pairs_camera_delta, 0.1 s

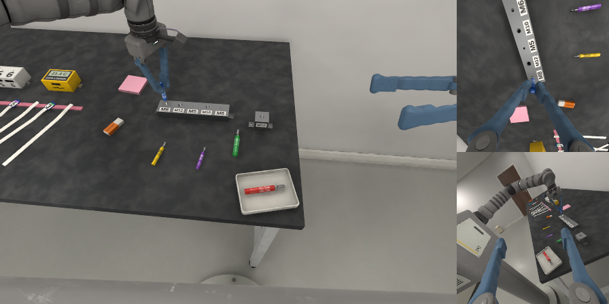R 260 -86 385, -97 1 23, 18 -56 81, 124. L -193 -191 694, 0 56 83, -51 71 -48, 9. Camera 565, 0 -56 -83

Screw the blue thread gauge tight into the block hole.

L: position x=-1 y=+0 z=+0 rotation rx=+0.0 ry=+23.1 rz=+33.9 grip=-9
